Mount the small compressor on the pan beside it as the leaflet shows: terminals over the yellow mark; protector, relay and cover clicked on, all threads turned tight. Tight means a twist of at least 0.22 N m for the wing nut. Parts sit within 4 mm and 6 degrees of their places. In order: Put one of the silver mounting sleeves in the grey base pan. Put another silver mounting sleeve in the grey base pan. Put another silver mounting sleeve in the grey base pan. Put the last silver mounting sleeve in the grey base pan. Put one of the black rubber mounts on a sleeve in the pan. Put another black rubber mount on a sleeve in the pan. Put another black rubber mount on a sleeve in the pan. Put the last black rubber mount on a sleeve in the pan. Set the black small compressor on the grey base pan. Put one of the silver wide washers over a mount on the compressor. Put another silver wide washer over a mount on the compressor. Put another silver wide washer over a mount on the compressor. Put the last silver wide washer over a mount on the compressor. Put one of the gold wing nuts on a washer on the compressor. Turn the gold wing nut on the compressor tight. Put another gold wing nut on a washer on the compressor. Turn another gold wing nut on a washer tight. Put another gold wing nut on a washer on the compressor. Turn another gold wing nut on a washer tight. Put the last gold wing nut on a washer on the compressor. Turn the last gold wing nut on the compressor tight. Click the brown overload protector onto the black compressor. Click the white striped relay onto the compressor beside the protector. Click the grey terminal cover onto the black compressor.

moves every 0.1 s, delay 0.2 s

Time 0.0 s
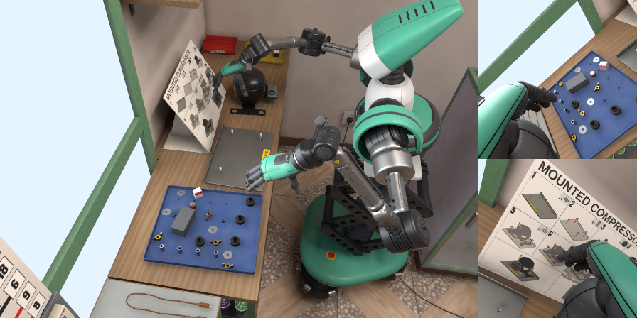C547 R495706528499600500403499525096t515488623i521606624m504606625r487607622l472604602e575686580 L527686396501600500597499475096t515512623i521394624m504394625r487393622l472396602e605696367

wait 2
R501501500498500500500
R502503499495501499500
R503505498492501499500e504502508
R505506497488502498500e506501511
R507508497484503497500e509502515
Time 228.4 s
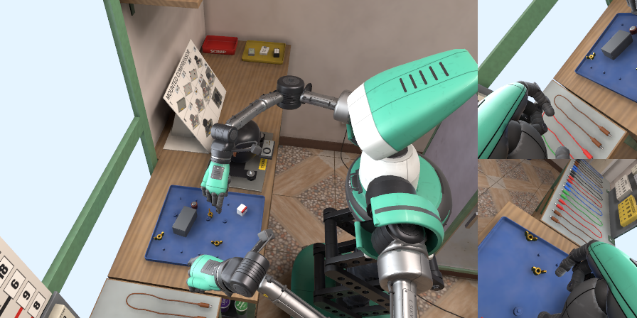C547 R490732414501600500478501402034t515513624i515580625m506544575r490540566l479539560e546691501 L488706337499600500583501445027t516482606i517424607m506457574r490460566l479461559e579685288

R496531472500487501500
R497518483500492501500
hold
R500500500m500500499
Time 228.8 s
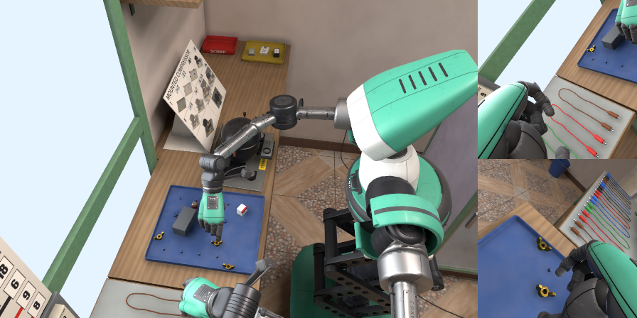C547 R487747400501600500501500400034t515513624i515580625m506544575r490540566l479539560e541699485 L486705326499600501579501439027t516482606i517424607m506457574r490460566l479461559e580686288

hold
hold
R497506499500500500500t500505500i500495500
R495514497500499499500
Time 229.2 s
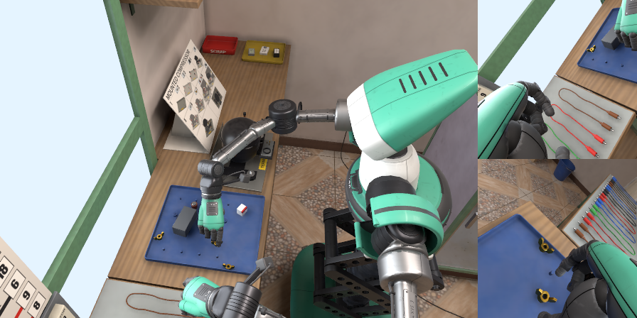C547 R487749398500600500503500400034t515514624i515580625m506544574r490540566l479539560e540700483 L486705326499600500579501439027t516482606i517424607m506457574r490460566l479461559e580686288

R496519496t500505500i500495500
R498519498t500504500i500495500
R500515499t500504500
R500511501500500501500t500504500i500496500
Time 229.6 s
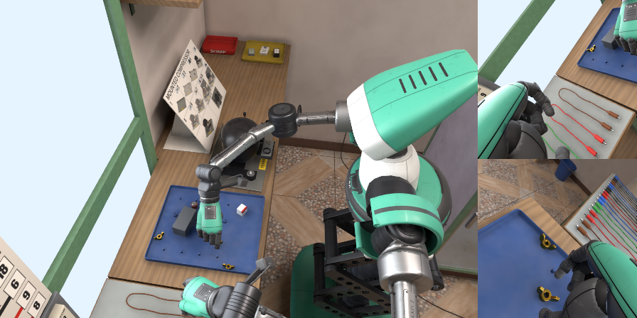C547 R485754397501600500504500400027t515518624i515576625m506544574r490540566l479539560e540703480 L486705326499600500579501439027t516482606i517424607m506457574r490460566l479461559e580686288

R500505500t500504500i500496500
Rt500504500i500496500
Rt500504500i500496500
Rt500504500i500496500
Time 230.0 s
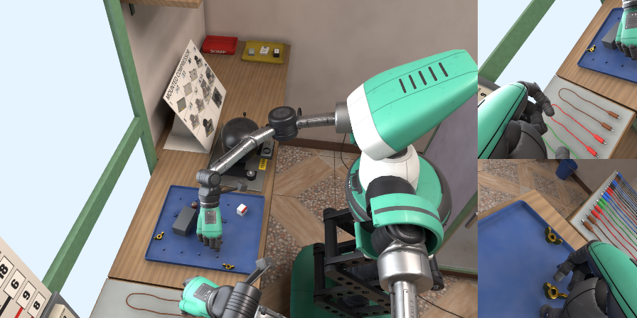C547 R485759397500600500504500400020t516522624i515571625m506544574r490540566l479539560e541705479 L486705326499600500579501439027t516482606i517424607m506457574r490460566l479461559e580686288

Rt499504500i499496500
Rt500505500i500496500
Rt500505500i500495500
Rt500505500i501495500
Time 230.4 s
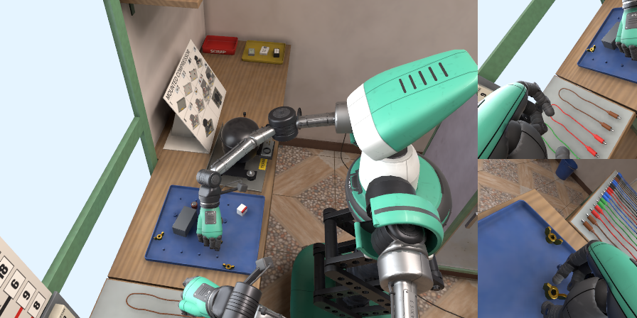C547 R485759397500600500504500400014t515527625i515567625m506544574r490540566l479539560e541705479 L486705326499600500579501439027t516482606i517424607m506457574r490460566l479461559e580686288

Rt499505500i500495500
Rt499505500i500495500
Rt500502499i500497499
R500493504t501506498i501494498m500500499r500500498l500500498
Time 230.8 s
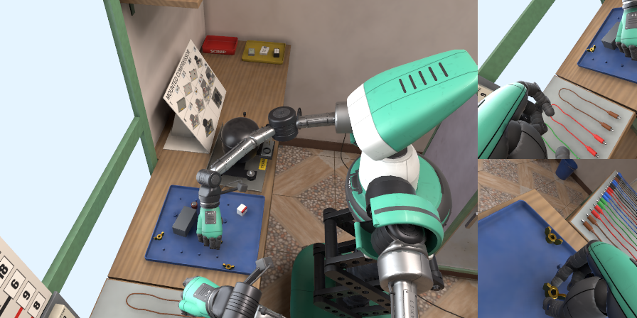C547 R485759397500600500504500400006t515532625i516562626m506544574r490540566l479539560e541705479 L486705326499600500579501439027t516482606i517424607m506457574r490460566l479461559e580686288

R500480509500502500500t501509497i501491497m500500497r500500497l501500497e499488512
R501466517500504500500i501492497e501481523
R502458527500506500500i501493498m500500497r500500497l501501497e504479531
R503456534500507500500t500505499i500496499m500500497r500500497e507480535
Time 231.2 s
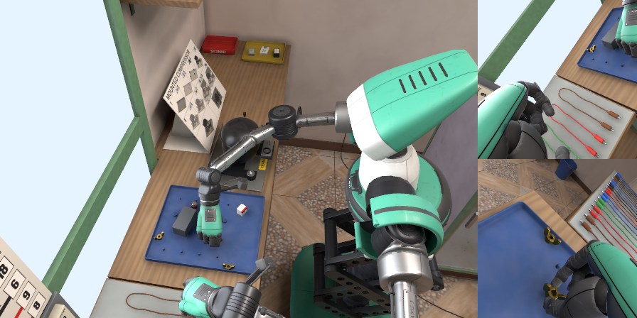C547 R485755398500600500504500400005t515533624i515560625m506544573r490540565l479539558e540703481 L486705326499600500579501439027t516482606i517424607m506457574r490460566l479461559e580686288

R502455536500507500500t501506499i501495499m500500497l500500498e509480534
R503456535500507499500t500507498i501493498m500500497r500500497l500500498e510480531
R502455535500507499500i501492498m500500497
R503455536500507499500t500508497m500500497r500501498l500501498
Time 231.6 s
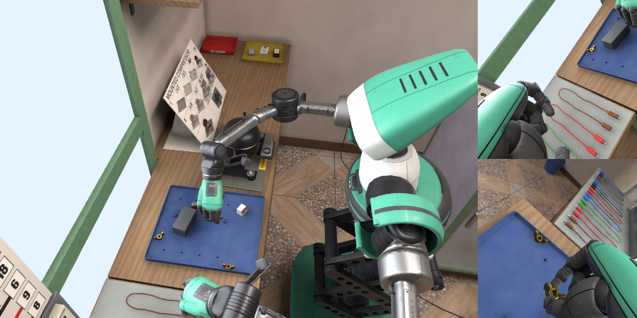C547 R486738410499600500495500400005t515533625i515561626m506544569r490540561l479540555e543695494 L486705326499600500579501439027t516482606i517424607m506457574r490460566l479461559e580685288

R503456537500508499500t501509497i502491497m500500497r500501498l500501498
R503459539500508499500m500500497
R503464543500508500500i501491497r500501498e517484525
R503471547501508500500e521487527
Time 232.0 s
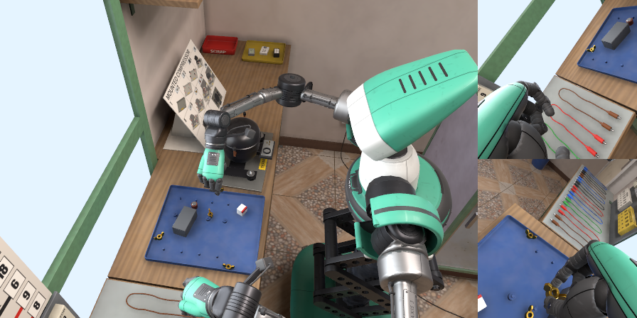C547 R487721425500600499484499401004t515533624i516560626m507544566r490541559l479541553e548688506 L486705326499600500579501439027t516482606i517424607m506457574r490460566l479461559e580686288

R503477551501508500500m500501499l500501499e523491527
R504486554500508499500r499501499e523497526
R504492556500507499500t501507498i501493498e524500525
R504498557500507499500t501508498i501492498e526502524
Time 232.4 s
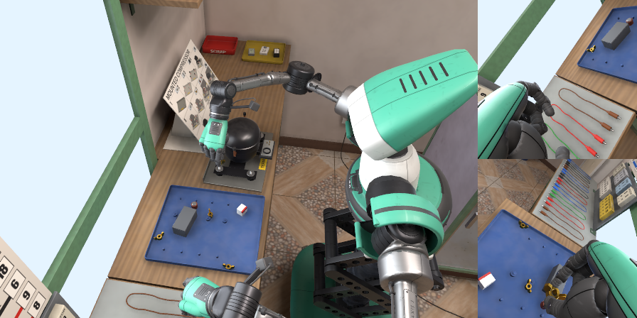C547 R488709443499600500473500404004t515533624i516560625m507544563r490542557l478541552e556683517 L486705326499600500579501439027t516482606i517424607m506457574r490460566l479461559e580685288

R504499557500507500500r500501499e526502522
R504499556500508500500t501506499i501494498m500500501r500501500e524502519
R505500556501508500500t501504499i501496498m500499502r500500502l501499502e524502517
R504500556501507499500i501496499m500499503r500499503e523501514
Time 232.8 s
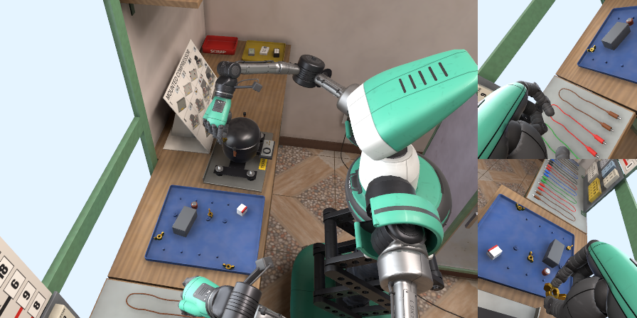C547 R489707466500600499463499407005t515533624i515560626m507545563r490542556l478542551e566684527 L486705326499600500579501439027t516482606i517424607m506457574r490460566l479461559e580685288

R504500557501507499500m500499503l501499503
R504503556500508500500m500500503r500499502
R504508555500508500500
R504516553500508500500
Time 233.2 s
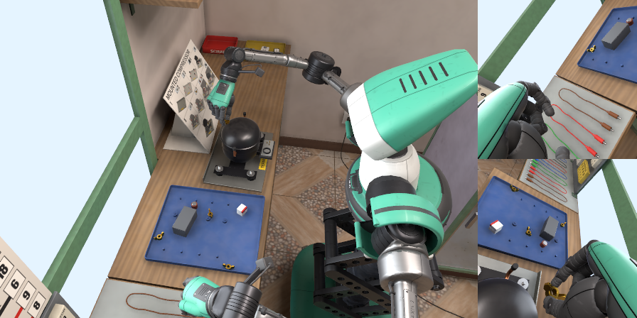C547 R491707489500600500454500411005t516533624i516561626m507544566r490542559l479541553e576684533 L486705326499600500579501439027t516482606i517424607m506457574r490460566l479461559e580685288

R504525549501508500500
R503535542501509500500
R503542534501508500500
R502548528500508500500e515508505
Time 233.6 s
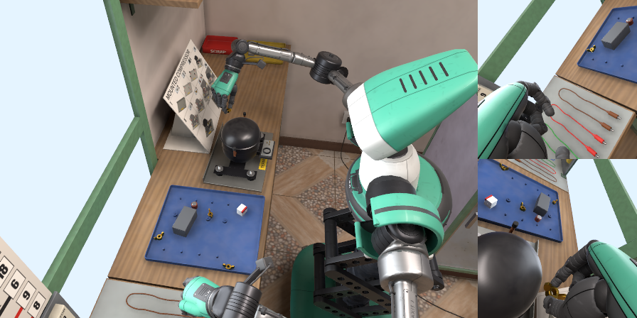C547 R492713510500600499444499417005t516533624i516561626m507544568r490541560l479541554e583687537 L486705326499600500579501439027t516482606i517424607m506457574r490460566l479461559e580685288

R502551525500508500500
R502548521500507500500
R502543515500505500500
R502530510501503500500t500505499i500493498
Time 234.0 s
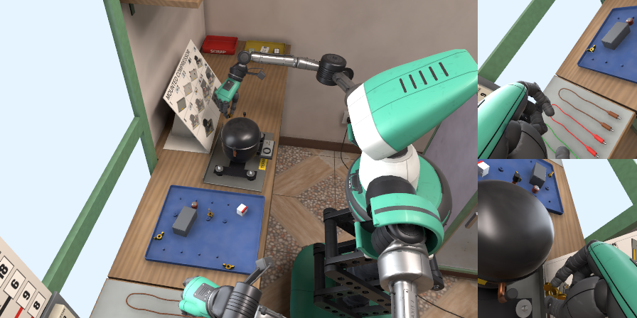C547 R493729521500600499436500423005t516533624i516561626m507544568r490541560l479541554e589691539 L486705326499600500579501439027t516482606i517424607m506457574r490460566l479461559e580685288

R501515504t500504499i500495498
hold
hold
hold
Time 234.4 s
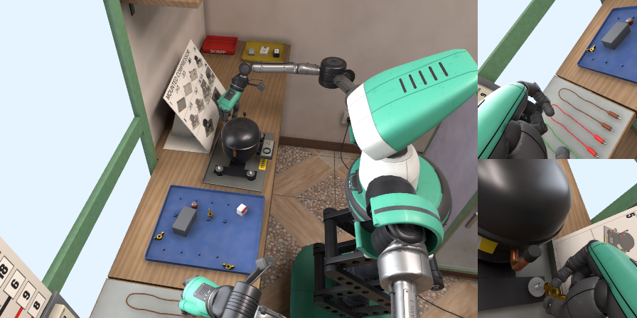C547 R493744527501600500431500428005t516533624i515560625m507544568r490541560l479541554e591694539 L486705326499600500579501439027t516482606i517424607m506457574r490460566l479461559e580685288

hold
hold
R500499500
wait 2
R502501492
R504503485
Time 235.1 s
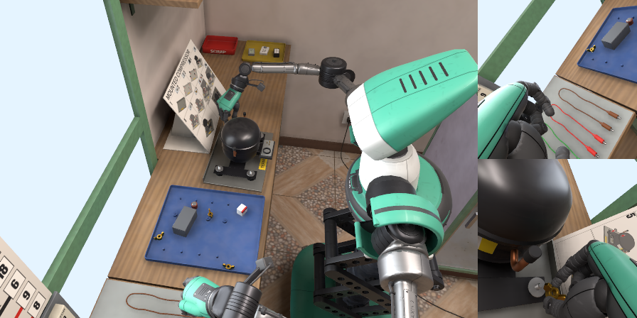C547 R493744527500600500431500428005t516533624i516560625m507544568r490541560l479541554e590694539 L486705326499600500579501439027t516482606i517424607m506457574r490460566l479461559e580685288

R504505487
R502505495
R499504500
R497503500
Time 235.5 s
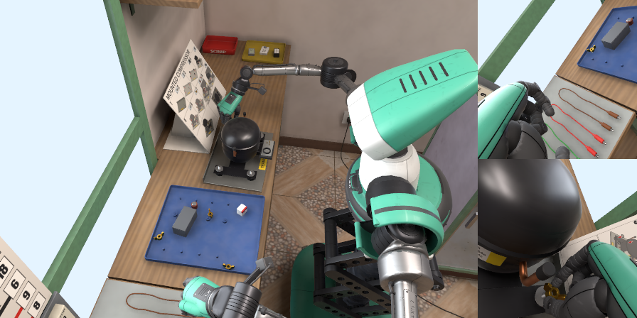C547 R495745523500600500431500428005t516533624i516560625m507544568r490541560l479541554e592694539 L486705326499600500579501439027t516482606i517424607m506457574r490460566l479461559e580685288

R499501499
R501500499
R502500501
R501501502
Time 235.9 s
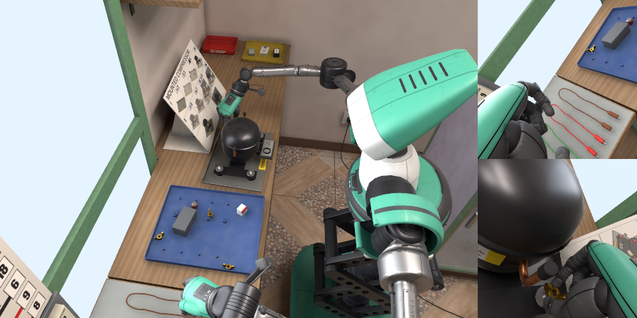C547 R494747523501600500431500428005t516533624i516560625m507544568r490541560l479541554e591694539 L486705326499600500579501439027t516482606i517424607m506457574r490460566l479461559e580685288

R499501501
R498501499
R499502499
R501503499
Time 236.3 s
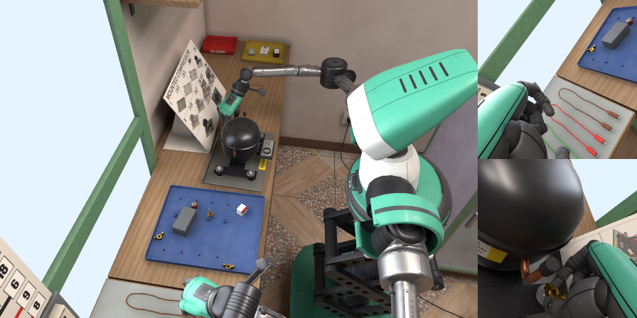C547 R494747523500600500431500428005t516533624i516560625m507544568r490541560l479541554e592694539 L486705326499600500579501439027t516482606i517424607m506457574r490460566l479461559e580685288

R501504500
R501503500
R501502500
hold
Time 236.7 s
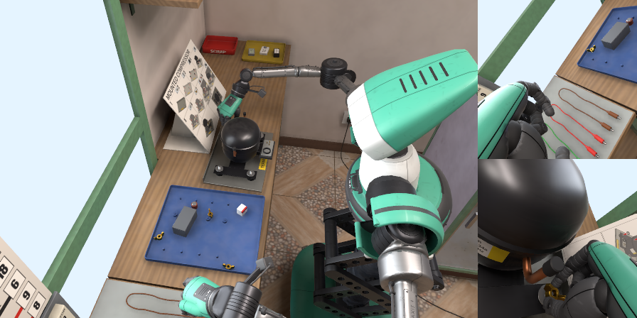C547 R494748523500600500431500428005t516532624i516560625m507544568r490541560l479541554e592695539 L486705326499600500579501439027t516482606i517424607m506457574r490460566l479461559e580685288

R500500500
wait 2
R500499500t499503500i500498500
R500498500t500501500i500500501
R500497500500501501500t500499500i500501500
Rt500498499i500502499
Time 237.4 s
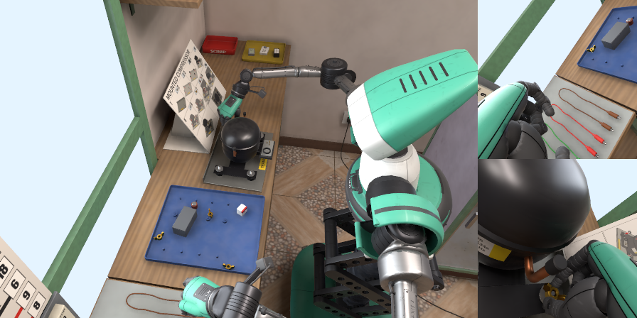C547 R494749523500600500431500428005t516532624i516560625m507544568r490541560l479541554e592695539 L486705326499600500579501439027t516482606i517424607m506457574r490460566l479461559e580685288

Rt500498499i500502499
R500498500t500497500i499503500
R500497502t500492500i500509500m500500502r500500502l500500502
R501496504t500487500i500514500m500499504l500498503
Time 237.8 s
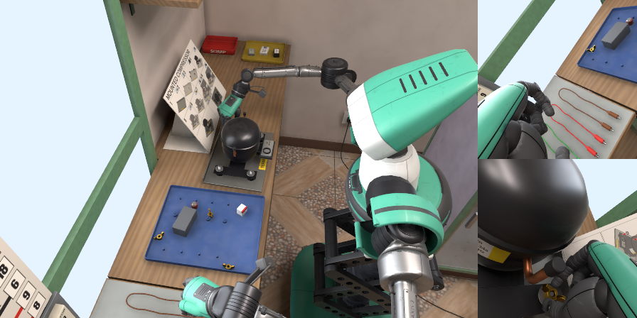C547 R494748523500600500430500428008t516530624i516562625m507544568r490541560l479541554e592695539 L486705326499600500579501439027t516482606i517424607m506457574r490460566l479461559e580685288

R503497507i500513500r500500503
R504498509m499500504l500499503
R502500511r500500502
R500500512r500500502
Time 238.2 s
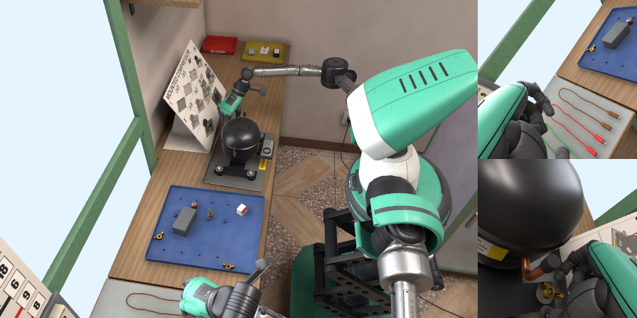C547 R495747524499600500430500428025t515519624i515575625m507543571r490541562l479539557e593694540 L486705326499600500579501439027t516482606i517424607m506457574r490460566l479461559e580685288

R500500513m500500501l501500501
R503499514r500499501
R509500514r500499501
R514500511
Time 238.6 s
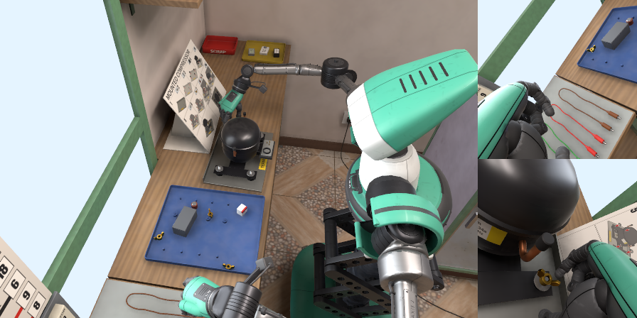C547 R495747529500600500430500428030t515516624i515577625m506544574r490541565l478539559e593695539 L486705326499600500579501439027t516482606i517424607m506457574r490460566l479461559e580685288

R517500506500500500500
R518500499i500495500
R516500492
R513500486i501493500
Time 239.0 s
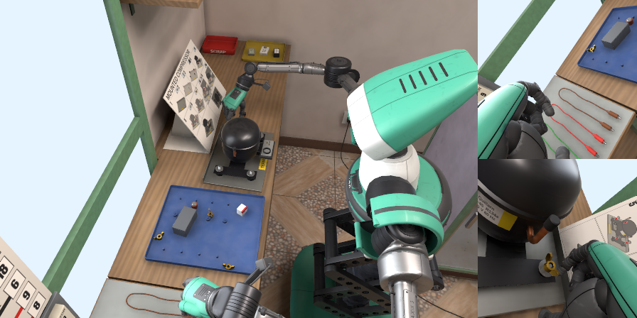C547 R499747533499600500430499428032t515516624i515582625m506544574r490540566l479539559e596694540 L486705326499600500579501439027t516482606i517424607m506457574r490460566l479461559e580685288

R506500482
R499500480i502497500
R491500482i501500501
R486501487i501502501
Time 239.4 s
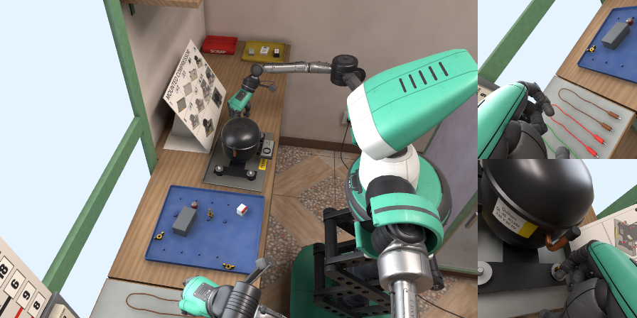C547 R504747529499600500430499429028t515516624i514575625m506544574r490540566l479539559e602693541 L486705326499600500579501439027t516482606i517424607m506457574r490460566l479461559e580685288

R482501494i500505501e482501497
R482501501i500507500
R484500508i499508500
R488500514i499507500
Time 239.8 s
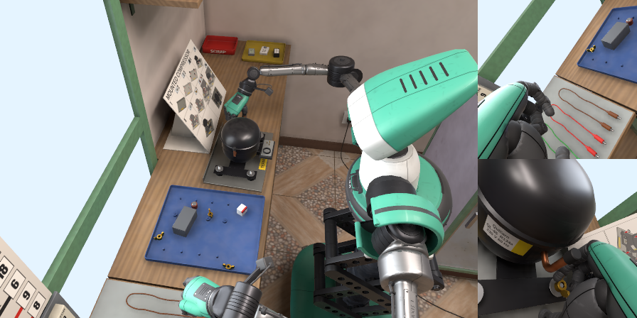C547 R500747524500600500430500428026t515516624i516571625m506544574r490540566l479539559e597694541 L486705326499600500579501439027t516482606i517424607m506457574r490460566l479461559e580685288

R495499518
R503500519i499502500
R511500516i499499500
R516500511i499496500
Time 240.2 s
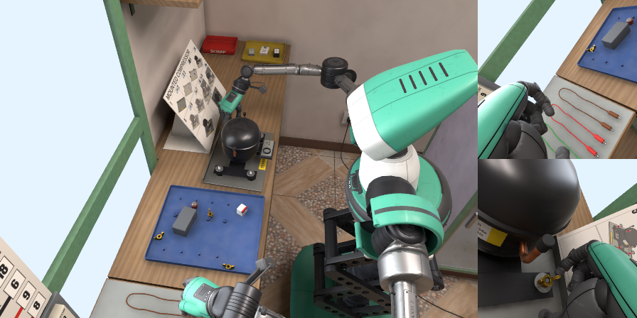C547 R495747528500600499431499428032t515516624i516582626m506544574r490540566l479539559e592694539 L486705326499600500579501439027t516482606i517424607m506457574r490460566l479461559e580686288

R518500503i499494500
R518500497i500493500
R515500490i501492500
R511500484i502492500
